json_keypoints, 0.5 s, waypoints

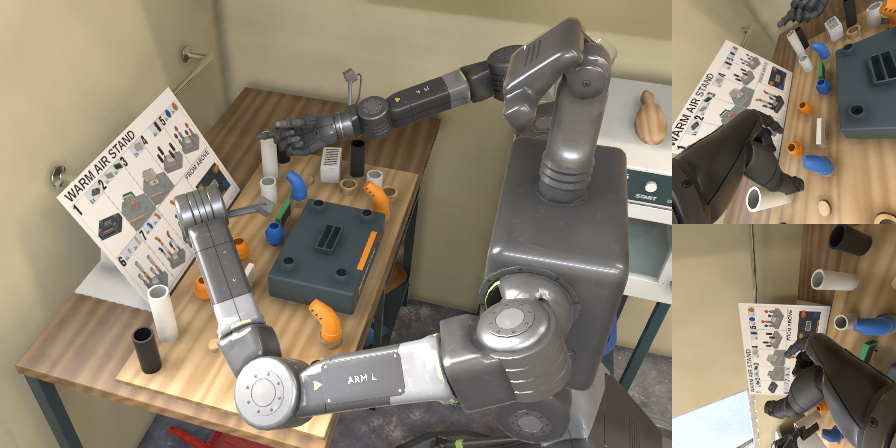R 576 -309 250, 65 72 24, 64 -35 -68, 52, tips 15 1 124, 15 93 125, 6 44 74, -10 40 66, -21 39 60. L 565 -3 165, 0 1 -100, -54 84 1, 53, tips 15 0 125, 15 -93 126, 6 -43 74, -10 -40 66, -22 -39 60. Base. Camera 90 770 1009, 23 -72 -65, -95 -31 0
{"right": {"points": [498.2, -395.7, 221.5, 553.3, -296.6, 274.9, 599.3, -321.8, 225.9], "thumb": [15.3, 1.3, 124.3], "index": [15.4, 92.6, 125.1], "middle": [6.0, 43.7, 74.5], "ring": [-9.7, 40.0, 66.1], "little": [-21.5, 39.2, 59.7]}, "left": {"points": [565.2, -3.7, 285.4, 545.0, 28.0, 165.7, 584.7, -33.7, 165.1], "thumb": [15.2, 0.2, 124.7], "index": [15.2, -93.2, 125.6], "middle": [6.1, -43.2, 74.2], "ring": [-10.1, -40.2, 66.1], "little": [-21.6, -39.2, 59.9]}, "base": [0.0, 0.0, 0.000]}

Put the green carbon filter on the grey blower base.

{"right": {"points": [472.2, -329.2, 215.4, 573.6, -307.2, 285.5, 595.7, -307.9, 217.1], "thumb": [15.2, 1.0, 124.2], "index": [15.4, 92.7, 125.1], "middle": [6.0, 43.8, 74.1], "ring": [-9.7, 40.0, 66.0], "little": [-20.5, 38.8, 59.8]}, "left": {"points": [558.4, -52.4, 242.4, 551.5, -15.9, 122.6, 565.3, -87.9, 122.3], "index": [15.3, -93.4, 125.6], "middle": [6.1, -43.2, 74.3], "ring": [-10.2, -40.2, 66.1], "little": [-21.1, -39.1, 59.8]}, "base": [-0.2, -0.1, 0.000]}
